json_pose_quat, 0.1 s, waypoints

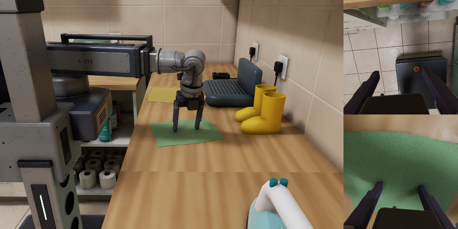R 34 -556 876, 24 7 -97, -26 97 0, 66. L 469 171 869, 0 0 -100, 0 -100 0, 80. Camera -774 -515 1260, 92 1 -39, 1 -100 0
{"right": {"position": [0.034, -0.556, 0.876], "rotation": [0.124, -0.130, 0.984, 0.018], "gripper": 0.066}, "left": {"position": [0.469, 0.171, 0.869], "rotation": [0.001, -1.000, 0.000, 0.000], "gripper": 0.080}}

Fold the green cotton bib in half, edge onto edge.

{"right": {"position": [0.034, -0.552, 0.880], "rotation": [0.164, -0.130, 0.978, 0.018]}}
